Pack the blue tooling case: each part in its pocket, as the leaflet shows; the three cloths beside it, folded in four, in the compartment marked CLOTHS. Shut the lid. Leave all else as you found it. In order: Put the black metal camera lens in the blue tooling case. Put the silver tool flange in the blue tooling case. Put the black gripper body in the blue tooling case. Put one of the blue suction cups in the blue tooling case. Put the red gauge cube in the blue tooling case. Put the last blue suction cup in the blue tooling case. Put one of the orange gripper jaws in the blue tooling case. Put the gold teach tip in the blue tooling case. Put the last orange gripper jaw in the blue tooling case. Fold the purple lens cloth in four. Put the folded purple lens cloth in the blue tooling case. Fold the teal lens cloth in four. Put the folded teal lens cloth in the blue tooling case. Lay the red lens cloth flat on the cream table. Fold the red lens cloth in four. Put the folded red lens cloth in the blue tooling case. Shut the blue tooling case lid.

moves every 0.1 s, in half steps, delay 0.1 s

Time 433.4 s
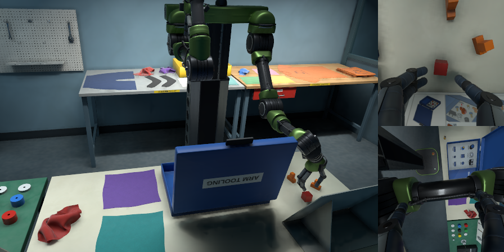C526 R502548579500600500521500402126t500425646i512574647m488574647e512571532 L641695503500600500598500521052t500535646i512466647m488466647e609635585

L501546502
L501544502500502500500
L500536500
L499528503
L499516503
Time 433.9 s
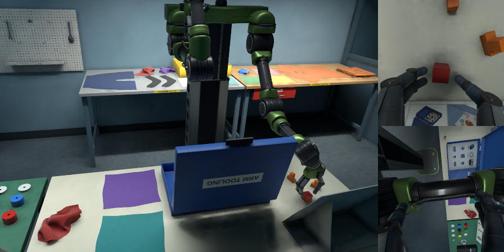C526 R502548579500600500521500402126t500425646i512574647m488574647e512571532 L641704503500600500598500519052t500535646i512466647m488466647e609635584

hold
hold
hold
Lt500495500i500504500m500504500
Lt500494500i500505500m500505500
Li500505500m500505500
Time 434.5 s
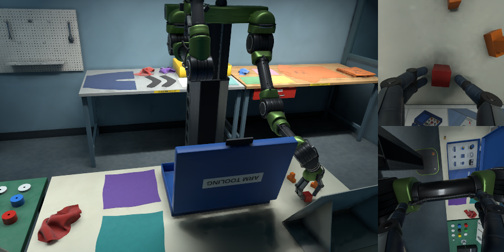C526 R501548579500600500521500402126t500425646i512574647m488574647e512571532 L641706503500600500598500519050t500534646i512467647m488467647e609634584

Lt500494500i500505500m500505500
Lt500494500i500505500m500505500
Lt500494500i500505500m500505500
Lt500494500i500505500m500505500
Lt500494500i500505500m500505500
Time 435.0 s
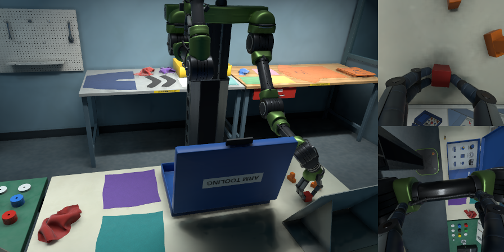C526 R501548579500600500521500402126t500425646i512574647m488574647e512571532 L641706503500600500598500519033t500525646i512475647m488475647e609634584

Lt500495498i500503499m500503499
Lt500487495i500509497m500509497
Lt500480491i500515495m500515494
Lt500479491i500517494m500518494
Li500518494
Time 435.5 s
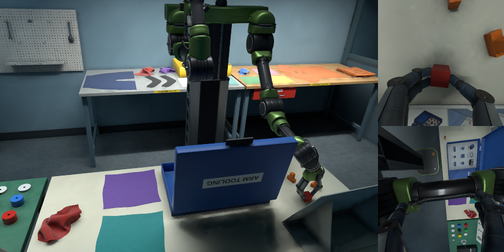C526 R502548579500600500521500402126t500425646i512574647m488574647e512571532 L641706503500600500598500519028t500521645i512476646m488476646e609634584

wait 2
L499486503
L499472503
L499448503
L497430503
L489416505500506500500
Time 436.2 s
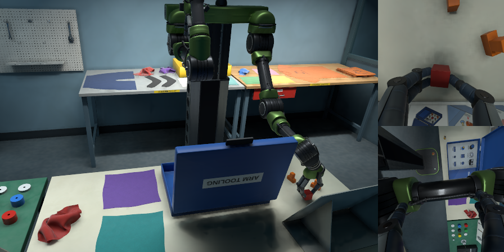C526 R502548579500600500521500402126t500425646i512574647m488574647e512571532 L641702503500600500598500519028t500521645i512476646m488476646e609635585

L475416509500512500500
L454432514500524500500
L433456521501536502500
L419478525501544502500
L414490528501546502500
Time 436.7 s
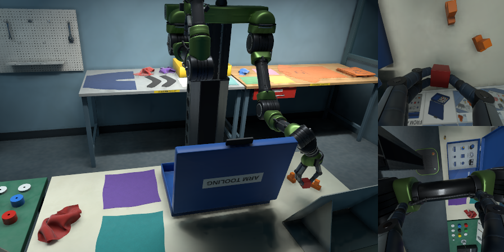C526 R502548579500600500521500402126t500425646i512574647m488574647e512571532 L635688505500600499600500507028t500521645i512476646m488476646e606639590

L411496527501546502500
L411498527501546502500
L411500527501546502500
L413500526499546503500
L413498526499548503500
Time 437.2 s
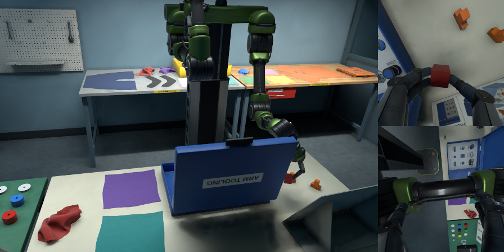C526 R501548579500600500521500402126t500425646i512574647m488574647e512571532 L614686511499600500595501470028t500521645i512476646m488476646e598647602

L413498526499548503500
L411498527499548503500
L411498527499546503500
L413498526499546503500
L414500528501546502500
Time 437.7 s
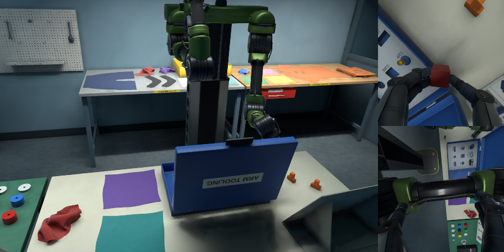C526 R501548579500600500521500402126t500425646i512574647m488574647e512571532 L597686515498600500581502442028t500521645i512476646m488476646e594651609

L413498526501548502500
L414500528501548502500
L413498526499548503500
L414500528499546503500
L413500526499546503500
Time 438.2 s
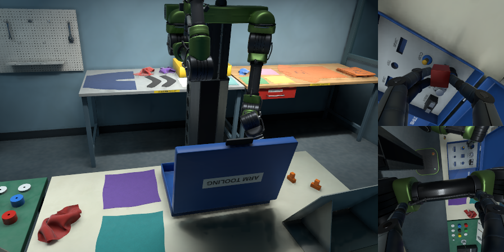C526 R501548579500600500521500402126t500425646i512574647m488574647e512571532 L579687520497600502556503418028t500521645i512476646m488476646e591653615

L413502526499546503500
L421516524499542503500
L433532521499536503500
L455548516501524502500t500481493m500519494
L475554509500514500500
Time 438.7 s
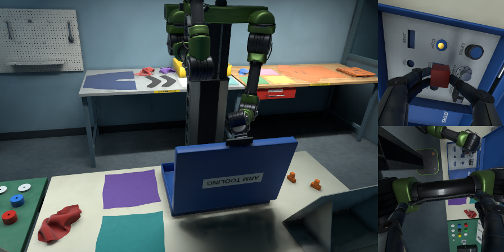C526 R501548579500600500521500402126t500425646i512574647m488574647e512571532 L561689525497600502528503404028t500521645i512476646m488476646e588654619

L489552505
L497542503
L499526503
hold
hold
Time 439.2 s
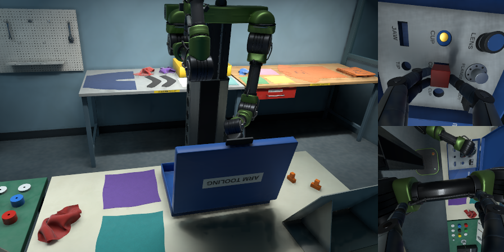C526 R501548579500600500521500402126t500425646i512574647m488574647e512571532 L558699526497600503522503402028t500521645i512476646m488476646e588655621

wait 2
L503500501
L503502501501502502500
L503504501
L501506502
L501508502
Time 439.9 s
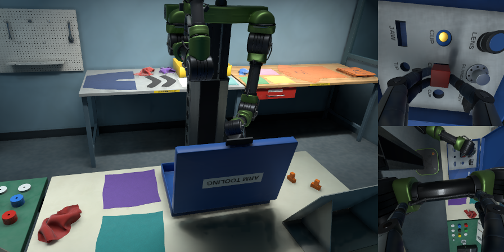C526 R501548579500600500521500402126t500425646i512574647m488574647e512571532 L558700526497600503521503402028t500521645i512476646m488476646e589655621

L499512503
L501514502
L501514502
L501514502
L501512502
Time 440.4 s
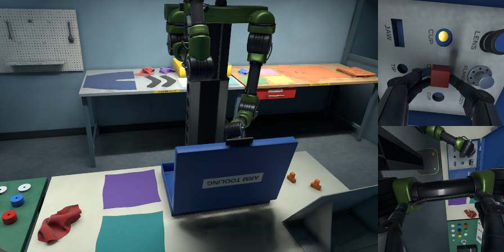C526 R501548579500600500521500402126t500425646i512574647m488574647e512571532 L558703526496600503521504402028t500521645i512476646m488476646e589655622

L501508502
hold
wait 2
Lt500491497i500510497m500510497
Lt500499500i500501500m500501500
Lt500501500i500498500m500498500
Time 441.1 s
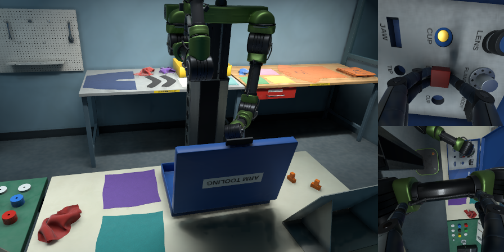C526 R501548579500600500521500402126t500425646i512574647m488574647e512571532 L558705526496600503521504402029t500522645i512476646m488476647e589655622

Lt500502500i500497500m500497500
Lt500503500i500496500m500496500
Lt500509500i500493500m500493500
Li500495500m500495500
hold
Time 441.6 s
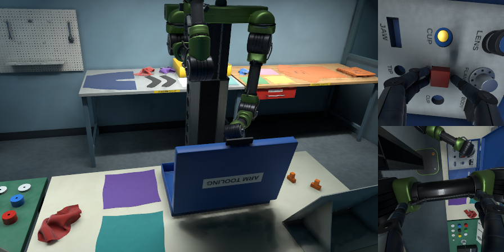C526 R501548579500600500521500402126t500425646i512574647m488574647e512571532 L558705526496600503521503402042t500529645i512470647m488470647e589655622

hold
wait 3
L502488504
L500476504
L499456503
L502440504
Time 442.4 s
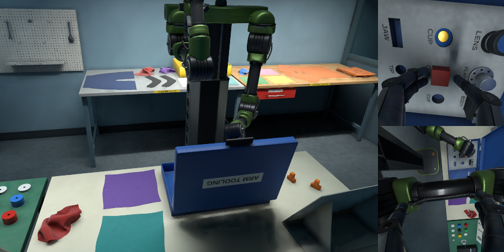C526 R501548579500600500521500402126t500425646i512574647m488574647e512571532 L558703526496600503521503402047t500533645i512468647m488468647e589655622

L510426507499498498500
L521422517499494498500
L544436535499488498500
L568458553499482498500
L587480566499476498500
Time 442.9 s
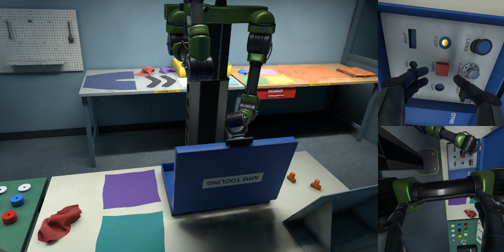C526 R501548579500600500521500402126t500425646i512574647m488574647e512571532 L561689528497600502524502403048t500533645i512468647m488468647e589655622

L596492573499474498500
L600496576501472497500
L600498576501472497500
L598500577501472497500
L598500577501472497500
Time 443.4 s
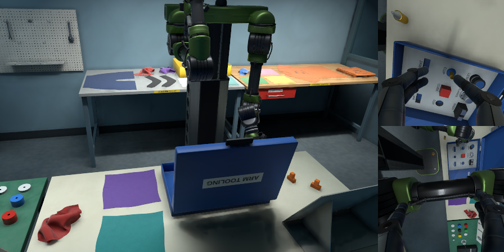C526 R501547579500600500521500402126t500425646i512574647m488574647e512572532 L581687543498600501541502409048t500533645i512468647m488468647e596658638

L598500577501472497500
L600500576499472498500
L600500576498472496500
L600502576498472496500
L598508572500472496500
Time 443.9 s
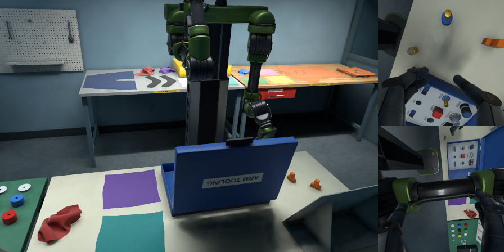C526 R501548579500600500521500402126t500425646i512574647m488574647e512572532 L602687559498600500559501419048t500533645i512468647m488468647e600658655

L596514569501474497500
L588522559501476497500
L574526548501480497500
L555524535501486497500
L538518522499492498500
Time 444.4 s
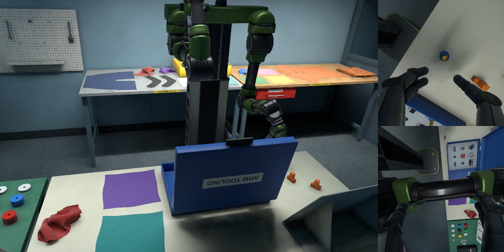C526 R502547579500600500520500402126t500425646i512574647m488574647e512572532 L621690572499600500573500432048t500533645i512468647m488468647e596656667

L521510513
L510504507500498500500
hold
hold
hold
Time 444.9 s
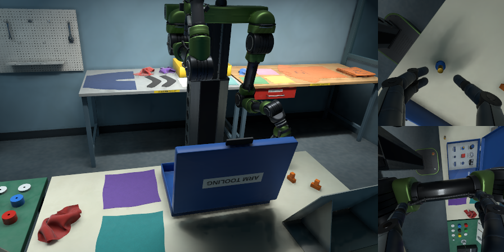C526 R502548579500600500521500402126t500425646i512574647m488574647e512572532 L626693575500600500576500435048t500533645i512468647m488468647e594656669

L501506502t500495500i500505500m500505500
L501516502
L502530499t500495500i500505500m500505500
L502540499t500498500i500502500m500502500
L500544500t500495499i500505499m500505499
